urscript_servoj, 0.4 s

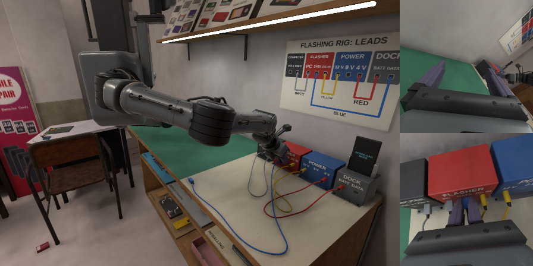R joints 80 41 -97 90 -34 -20 -79, 661 -139 53, 59 32 -74, 47 -88 0, 15. L joints -42 18 5 136 -4 -7 -135, 411 258 104, 98 -19 -7, -13 -87 47, 94. Torso joints 405. Base. Camera 255 -880 478, 6 93 -36, 100 -8 -3
servoj([1.3945, 0.7096, -1.6932, 1.5737, -0.6017, -0.3441, -1.3841]) # right
rq_move(215) # right
servoj([-0.7299, 0.3097, 0.0865, 2.3794, -0.0619, -0.1280, -2.3537]) # left
rq_move(0) # left
set_torso([0.405])
set_base([0.000, 0.000, 0.0000])

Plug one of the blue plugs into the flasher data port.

servoj([1.3938, 0.7087, -1.6928, 1.5732, -0.5998, -0.3460, -1.3845]) # right
rq_move(174) # right
set_base([0.000, 0.000, -0.0003])
